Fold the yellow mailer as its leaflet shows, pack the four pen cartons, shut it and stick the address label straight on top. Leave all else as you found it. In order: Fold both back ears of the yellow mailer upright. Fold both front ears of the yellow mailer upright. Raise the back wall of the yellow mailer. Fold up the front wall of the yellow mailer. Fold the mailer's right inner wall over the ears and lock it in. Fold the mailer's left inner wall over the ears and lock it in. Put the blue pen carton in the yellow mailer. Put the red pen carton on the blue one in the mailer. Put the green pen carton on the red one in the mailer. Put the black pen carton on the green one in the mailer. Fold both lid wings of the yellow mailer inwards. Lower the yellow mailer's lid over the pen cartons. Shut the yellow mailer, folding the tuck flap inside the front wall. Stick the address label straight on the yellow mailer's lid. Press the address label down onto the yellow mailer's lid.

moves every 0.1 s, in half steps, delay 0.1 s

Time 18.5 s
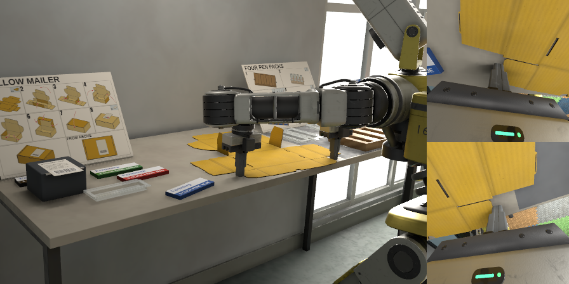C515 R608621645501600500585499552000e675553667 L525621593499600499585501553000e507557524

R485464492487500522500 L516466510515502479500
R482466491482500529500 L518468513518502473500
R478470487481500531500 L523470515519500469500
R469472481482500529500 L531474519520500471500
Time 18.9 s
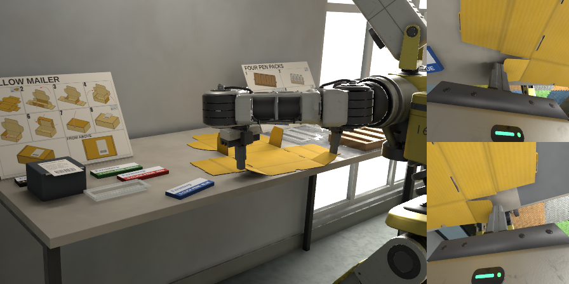C515 R606614644486599491584517552000e685553665 L526614594514599509583484553000e507556517

R451478469486498525500 L547480529514502475500
R435486460489498518500 L563488541509502482500
R433492460493500509500e437494512 L564490542505500491500
R437496459e431492511 L565496538
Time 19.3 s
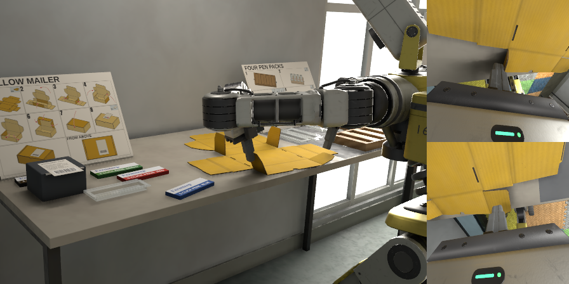C515 R595610638472594482580533550000e678553666 L537610601528594517580467550000e507557522

R444514464 L558516535
R451532471 L549534531
R464540477 L536540523
R477540485 L523538515e503508520
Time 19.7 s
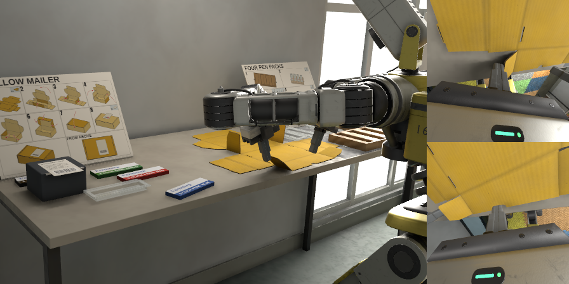C515 R584614630471594482580534550000e665556667 L549614608529594517580466550000e508560531

R489524494 L511524506e502502510
R498504500 L500504502
R511478506 L489480496
R522458513 L478460487
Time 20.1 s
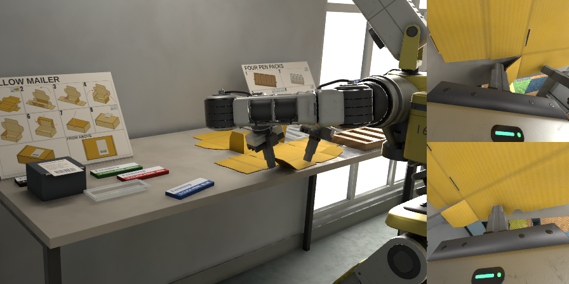C515 R582618629471594482580534550000e665557667 L550618609529594517580466550000e508560532

R531456519505500493500 L468456479497500507500
R540464524508500485500 L459462474492500513500
R543472530513500480500 L455472473487500520500
R543474528516500475500 L455474473484500525500
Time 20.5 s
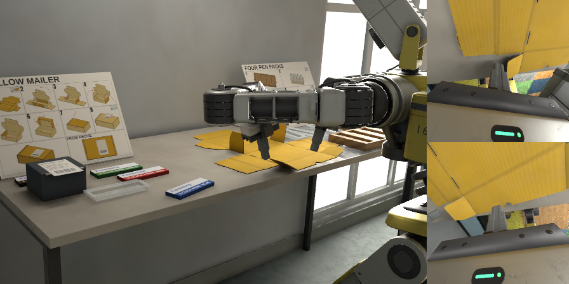C515 R589609634478596486582526551000e669551667 L543609605522596514582474551000e507554528

R534456521516500473500 L466456479484500525500
R522438511515500477540 L477438494485500523540
R511458494519500491540 L471458533490500516540
R505492481523500504540e488474498 L459488573497500509534
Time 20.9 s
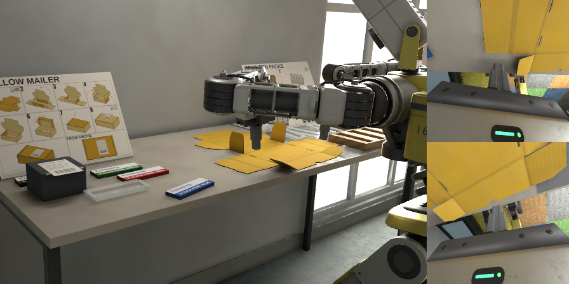C515 R596599637494600498585506553015e665543667 L535599602505600504585494553027e508548534

R502510477526500510516 L454504590
R502508475526502512500 L454506592501500504500
R502508473526502512500 L454506592
R502506473526500512500 L454506592503500504500
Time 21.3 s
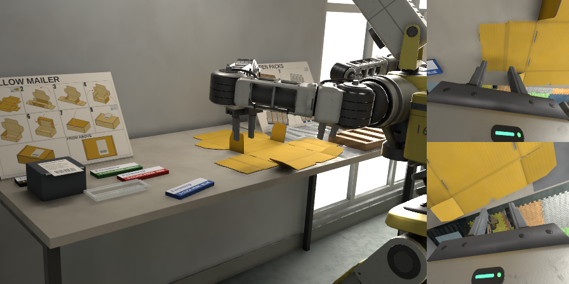C515 R597600632486597518585502553046e660540666 L525599622502600502585497553046e513548551

R502506473524500512500 L454506590503500506500
R500506476522500513500 L455506588503500506500
R502504486515500508500 L465506572
L474504555503500504500
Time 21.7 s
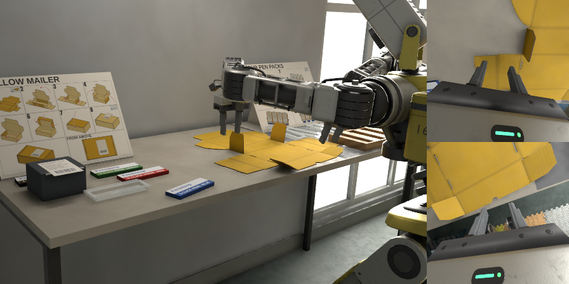C515 R597601627478591535585500553046e651538664 L516600641500600503585499553046e524548569

L477504544
L477504544503500504500
L483504533
hold
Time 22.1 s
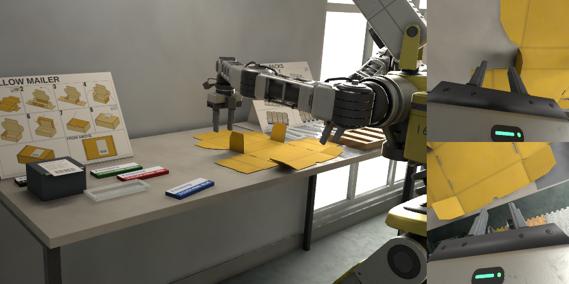C515 R597601627478591536585500553046e651538664 L511601650498600504585499553046e536548581

hold
hold
L498500502
hold
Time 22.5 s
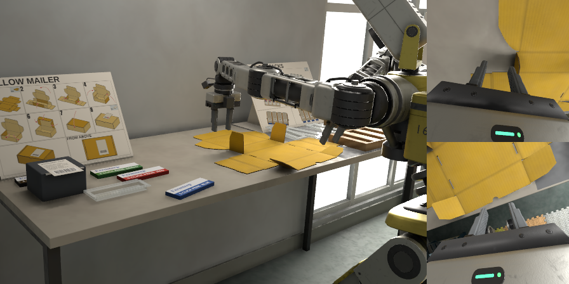C515 R597601627478591536585500553046e651538664 L511601651498600504585500553046e537549581

hold
hold
L526500510500488502500
L550498520500476502500
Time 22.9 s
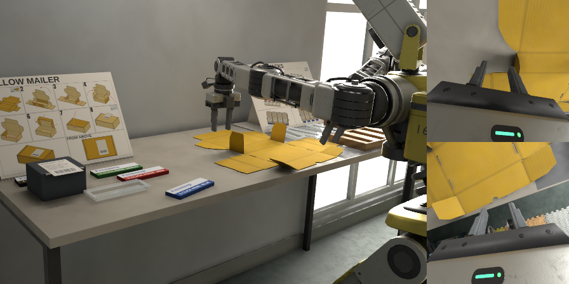C515 R597601627478591536585500553046e651538664 L511601651497600504584500554046e537548581

L559498525500470500500
L554502524500472500488
L535530515500484500500
L517560505500494500469
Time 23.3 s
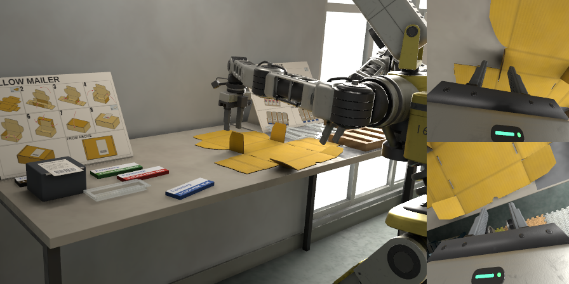C515 R597601627478591536585500553046e651538664 L523601657496600504571501570034e541549584

L508570501
L507560503
L504534501
hold
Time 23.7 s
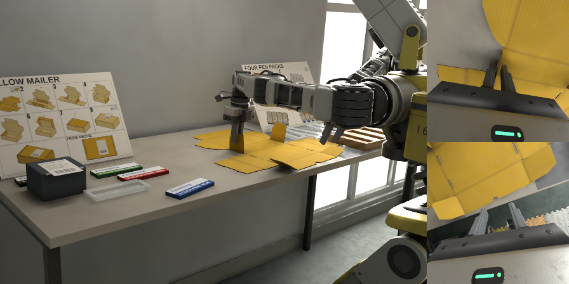C515 R597601627478591536585500553046e651538664 L525615657496600503570501571014e542556585

L500500500
L500500500500500500487
hold
hold
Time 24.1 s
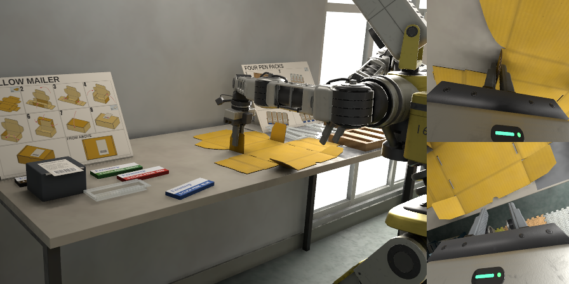C515 R597601627478591536585500553046e651538664 L525615657496600504571500571003e542556584

hold
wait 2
L498500498
L491500491500502500500
L479500483
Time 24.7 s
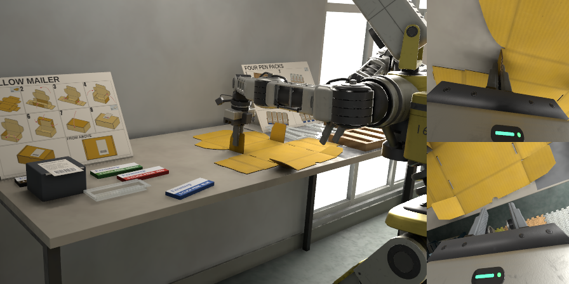C515 R597601627478591536585500553046e651538664 L524615656496600504571501570003e540556583

L467500471500504500500
L459500462500506500500
L455500459500506500500
L455500459500506500500
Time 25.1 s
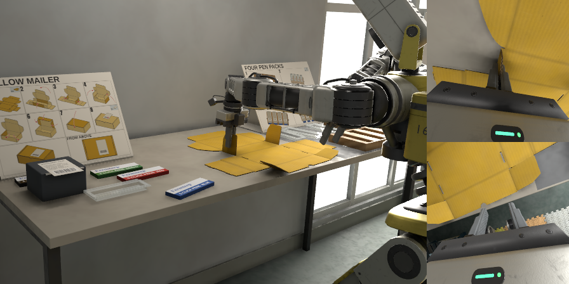C515 R597601627478591536585500553046e651538664 L516615649496600504574500568003e530555575

L462500464500506500500
L469500471500506500500
L479500483
R500502502498500498460 L489500492500502500531
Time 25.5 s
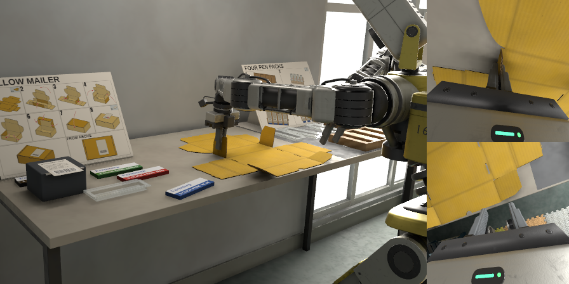C515 R597601627478591536585500553046e651538664 L509615642496600504576500565003e524555569

R505510519491496495460 L495500497
R512520539486494490471 L500492498
R515526546482494487500 L504458497498500498500
R515526546482492487500 L507422495
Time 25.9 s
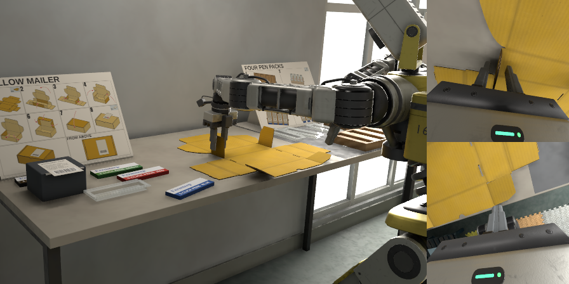C515 R599605634483595526583500556000e662542666 L509611642497600504577500564034e524553568

R515524546482492487500 L522414486
R515522546482492487500 L541428477498500498500
R514524546482492487500 L562460468
R514524546482492487500 L579490461498500498467
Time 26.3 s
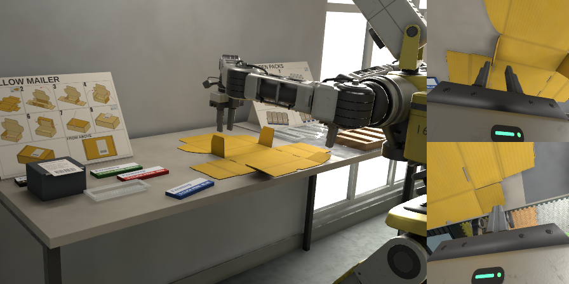C515 R602611644491599511579500561000e672546667 L517596637497600503577500564034e520546563

R515522546482492487500 L584510454e478496465
R515520542484494488500 L581522449498498498500
R508514525491496491500 L574536446
R503506508e498494500 L568546443497500496500
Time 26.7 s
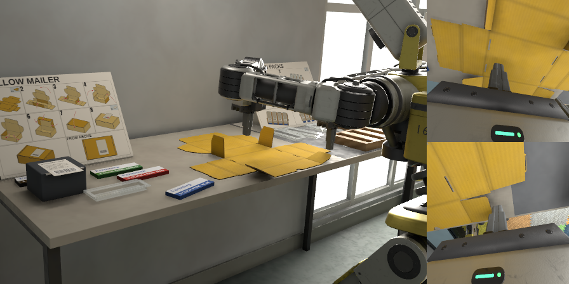C515 R605615652500600500576501565000e675548667 L535601626497600502576501565000e515547556

L567550441
R500498500 L568550443497500496500
L566550443
L560546448498500498500
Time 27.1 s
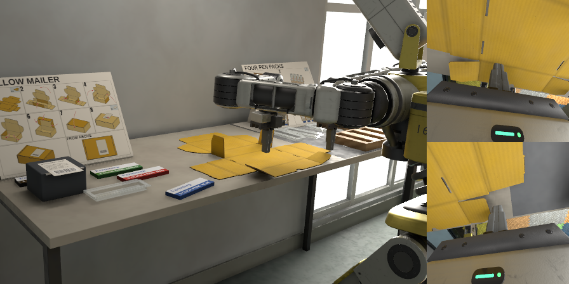C515 R605615652500600500576500565000e675547667 L549611613499600501576500565000e513552551

L537528466
L513508490
hold
hold
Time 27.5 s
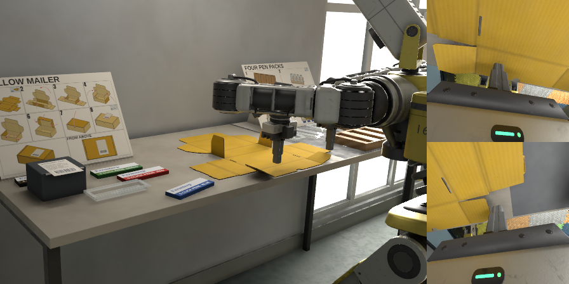C515 R605615652500600500576500565000e675547667 L554615609499600500576500565000e513553550

R498506500492500511500 L500516502
R496512503481500521500 L501532504
R496518501477500524500 L503534504
R496518499479500524500 L500526502
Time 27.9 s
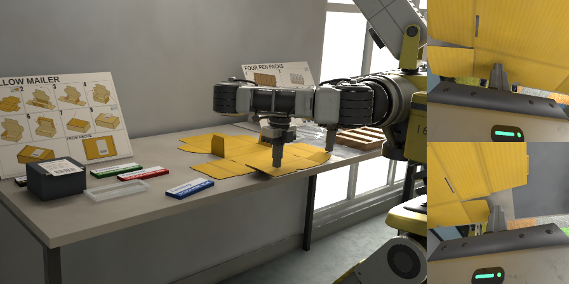C515 R605617653488599489575517564000e682550666 L554620610499600500576500565000e513556551

R495516495481500523500 L500514500
R493514495483500521500
R491512493490500512500
R489506492
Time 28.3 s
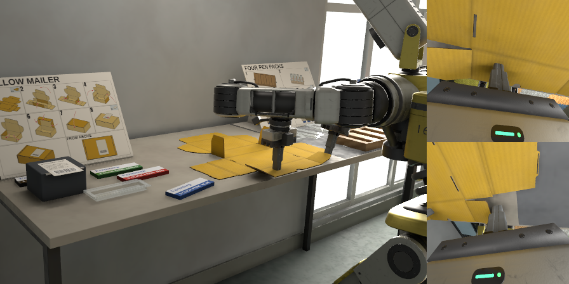C515 R603620651474594478571534561000e688554664 L555621610499600500576500565000e513557551

R489500492
R491498493
R491488491
R486478490
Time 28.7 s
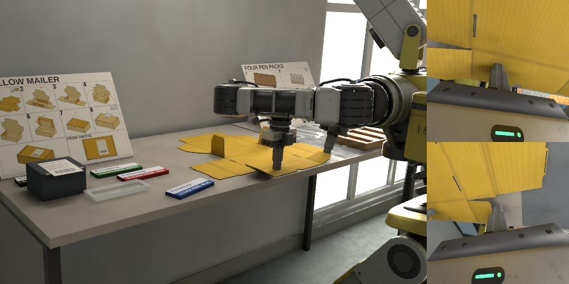C515 R602619650474594478572534561000e686554665 L555621610499600500576500565000e513557551

R484476486
R481476485
R479476481
R474478476
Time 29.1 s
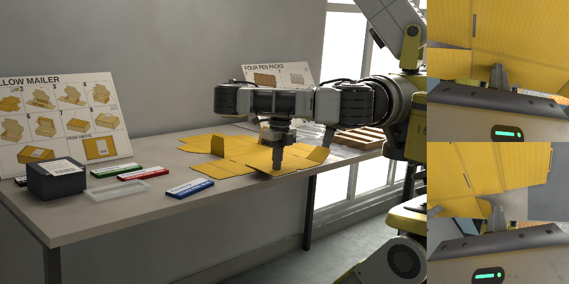C515 R599613648474594478572534561000e684552665 L554621610499600500576501565000e513557551

R469480473
R465482469 L500510500
R454488463e451490508
R446498456e436490506
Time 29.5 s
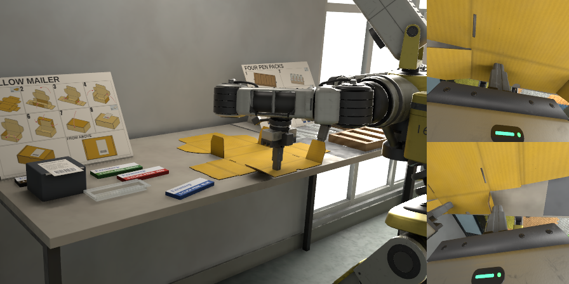C515 R591609641474594478571534561000e675550667 L554621610499600500576500565000e513557551

R446518456e436500504 Le500500500
R454534463
R467542473
R481540481
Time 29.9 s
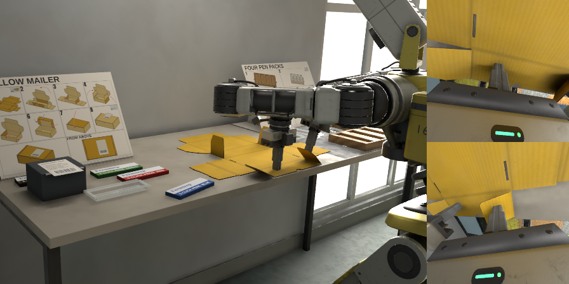C515 R581616632474594478572534561000e662552667 L554621610499600500576500565000e513556551

R491524491
R498506500
R509480509
R519460519
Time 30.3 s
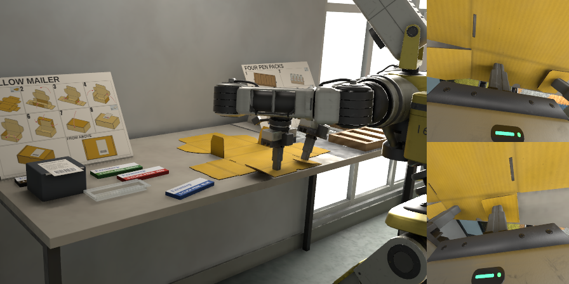C515 R581617632474594478571534561000e662553667 L554621610499600500576500565000e513556551

R528456526505500495500
R535464531510500488500
R538472534515500481500
R538474534519500477500
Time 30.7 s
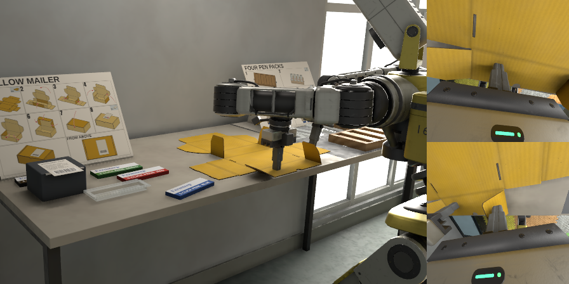C515 R588608638482597484574524563000e667547667 L554621610499600500576500565000e513556551

R529456528519500477500
R519440517519500481540
R512460498521500495540e489460494
R507494483523500506540e497478496
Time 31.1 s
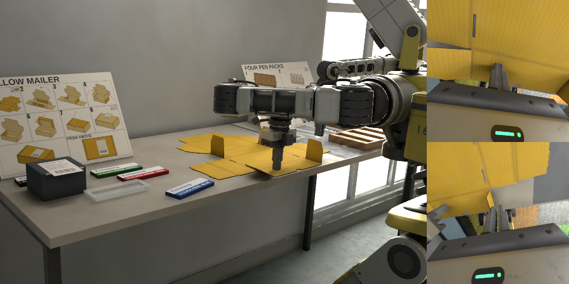C515 R593599641493600500576505565036e665539666 L554621610499600500576500565000e513556551

R506508475523502515500e499486496
R504508475523502517500e500488498
R504508475523500517500e491492497
R504508475523500515500
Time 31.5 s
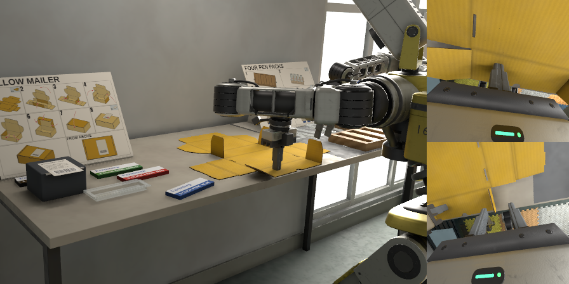C515 R594600636482597518576502565045e664536666 L554621610499600500576500565000e513556551

R506508477523500515500
R506506477523500515500
R504504485514500510500
hold
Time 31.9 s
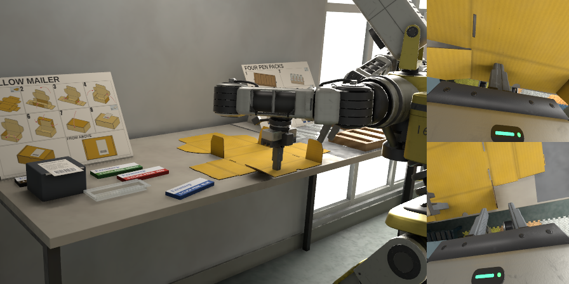C515 R596601631472591532576500565045e659535665 L554621610499600500576500565000e513556551

hold
R498500500
R496506503500500500495 L498504500
R488532512500500498500 L491476493
R477560522500500498486 L479442485
